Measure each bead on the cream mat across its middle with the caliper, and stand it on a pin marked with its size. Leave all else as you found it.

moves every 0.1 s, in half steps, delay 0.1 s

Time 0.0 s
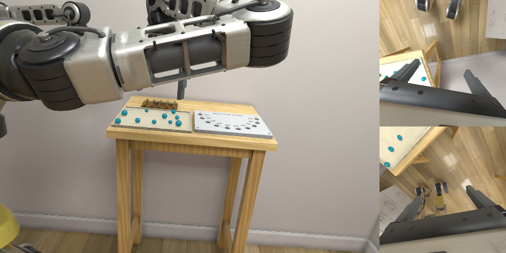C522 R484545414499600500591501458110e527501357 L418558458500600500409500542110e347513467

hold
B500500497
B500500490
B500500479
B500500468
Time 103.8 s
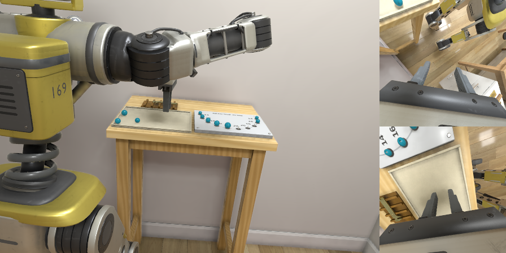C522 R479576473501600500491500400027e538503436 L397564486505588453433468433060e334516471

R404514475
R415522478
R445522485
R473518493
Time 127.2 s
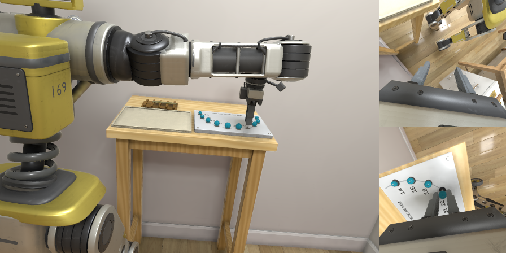C522 R558581471500600500491500400019e555515399 L397564486505588453433468433060e334516471

R500516500
R499514499
R497508500499500501510
R497504500499500501508
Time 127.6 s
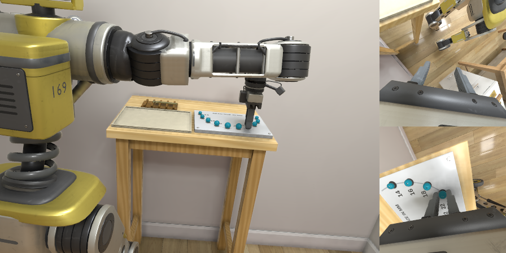C522 R558584471500600500491500400027e555516400 L397564486505588453433468433060e334516471

R500502500
hold
hold
hold
R500492500
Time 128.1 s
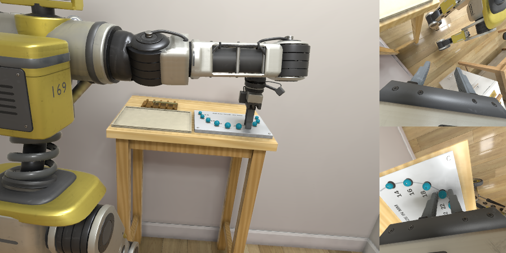C522 R558584471500600500491500400027e555516400 L397564486505588453433468433060e334516471

R500480500
R500458500
R497438497500500500504
R486428489
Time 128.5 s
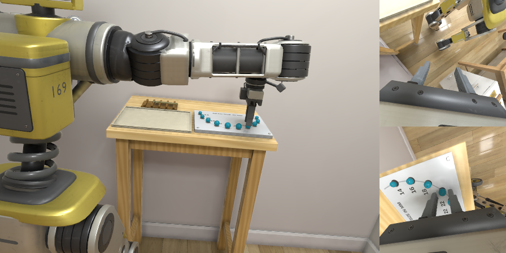C522 R558577471500600500491500400027e555515399 L397564486505588453433468433060e334516471

R475426480500500500529
R463434472
R459448468500500500504
R469468475
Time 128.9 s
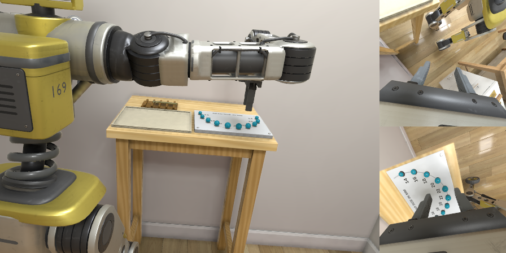C522 R552562466500600500491500400060e555516393 L397564486505588453433468433060e334516471

R483484486
R494494494
R499498499
hold
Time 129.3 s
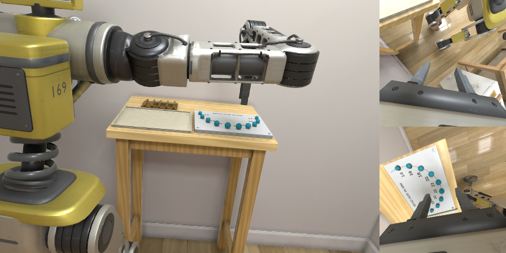C522 R548559463500600500491500400060e555516392 L397564486505588453433468433060e334516471

hold
hold
hold
hold
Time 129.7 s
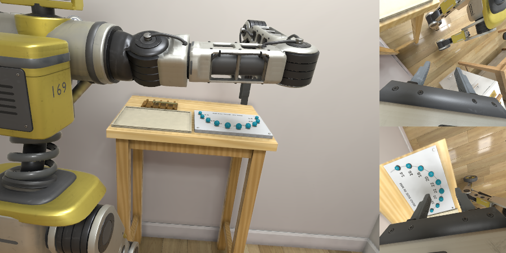C522 R548559463500600500491500400060e555516392 L397564486505588453433468433060e334516471

hold
hold
hold
hold
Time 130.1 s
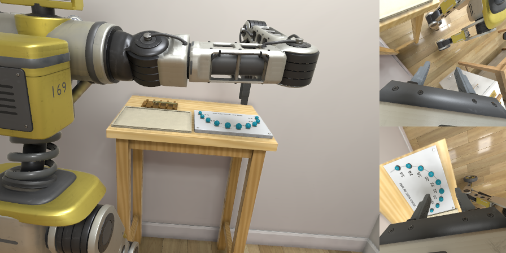C522 R548559463500600500491500400060e555516392 L397564486505588453433468433060e334516471

done
